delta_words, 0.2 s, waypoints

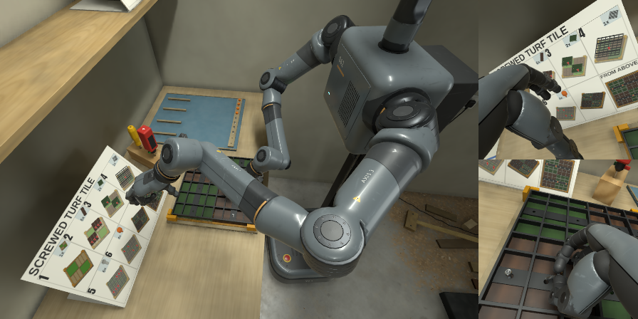R -17 814 475, -7 92 -39, -93 9 36, 0, tips 17 37 107, 25 56 109, 6 44 67, -13 41 60. L -240 607 363, -1 100 2, 99 1 14, 94, tips 17 8 123, 29 -101 125, 6 -103 125, -13 -40 67. Base. Camera 1726, 0 77 63, 100 0 0

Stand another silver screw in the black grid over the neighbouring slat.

R up 10 tipaway 2 ccw 2 tipleft 1t501502499i500498499m500500501r500500500 L right 11 down 4 away 2 tipaway 1 ccw 2 tipright 4 open 1t500500500i500500500m500500500r500500500 B500500500
